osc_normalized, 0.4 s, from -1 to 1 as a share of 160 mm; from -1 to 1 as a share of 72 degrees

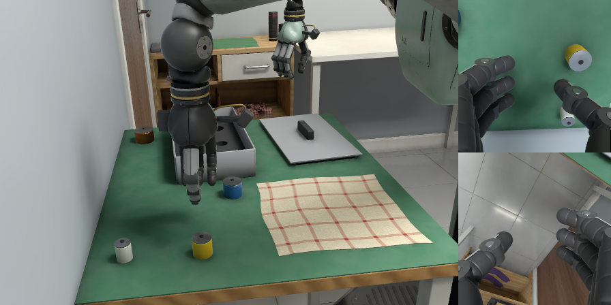R 363 -329 114, 0 0 -100, 75 66 0, 46, tips 0 -33 145, 23 31 146, 0 31 146, -23 31 146. L 589 352 94, 1 -1 -100, 0 100 -1, 41, tips 0 30 145, 23 -29 147, 0 -29 147, -23 -29 147. Base. Camera 496 1019 449, 5 -91 -41, -100 -3 -4

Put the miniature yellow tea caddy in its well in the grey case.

[0.000, 0.003, 0.001, 0.000, 0.000, 0.000, 0.26, 0.000, 0.000, 0.000, 0.000, 0.000, 0.000, 0.000, 0.000, 0.000, 0.000, 0.000, 0.000, -0.051, 0.360, -0.141, 0.000, 0.000, 0.000, 0.34, 0.000, 0.000, 0.000, 0.000, 0.000, 0.000, 0.000, 0.000, 0.000, 0.000, 0.000, 0.000, 0.000, 0.000, 0.000]
